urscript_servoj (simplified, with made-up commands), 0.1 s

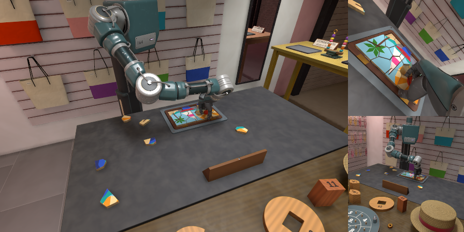R joints 52 8 -72 70 83 -93 -104, 432 84 25, 8 0 -100, -94 33 -8, 24, tips 15 19 125, 15 71 125, 6 45 65, -10 42 57, -22 41 52. Torso joints 826. Base. Camera 806 -601 562, -53 62 -58, 77 64 -3
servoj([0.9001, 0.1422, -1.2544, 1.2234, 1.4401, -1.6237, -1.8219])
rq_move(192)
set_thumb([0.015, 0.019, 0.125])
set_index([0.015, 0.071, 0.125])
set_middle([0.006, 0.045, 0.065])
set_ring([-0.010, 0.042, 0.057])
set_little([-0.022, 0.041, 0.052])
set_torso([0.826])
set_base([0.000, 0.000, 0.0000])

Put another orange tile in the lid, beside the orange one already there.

servoj([0.8986, 0.1450, -1.2553, 1.2308, 1.4368, -1.6204, -1.8161])
rq_move(232)
set_thumb([0.016, 0.026, 0.124])
set_index([0.016, 0.065, 0.124])
set_ring([-0.011, 0.042, 0.057])
set_little([-0.022, 0.041, 0.053])
